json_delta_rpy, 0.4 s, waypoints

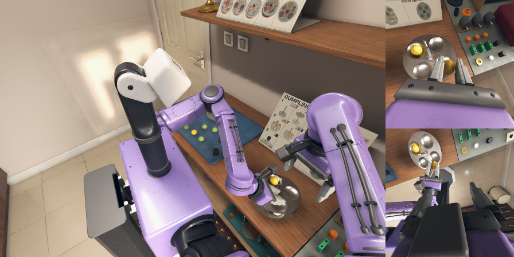R 369 -210 397, 0 0 -100, 0 -100 0, 94. L 399 -135 176, 68 -22 -70, -31 -95 0, 29. Base. Camera 22 -379 863, 27 71 -66, 90 -43 -10

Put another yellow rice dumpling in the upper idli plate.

{"right": {"position": {"x": 0.2, "y": 0.4, "z": -0.1}}, "left": {"position": {"x": 27.5, "y": -0.5, "z": -26.9}, "rotation": {"roll": -0.5, "pitch": -0.3, "yaw": -11.4}, "grip": 0.30}}
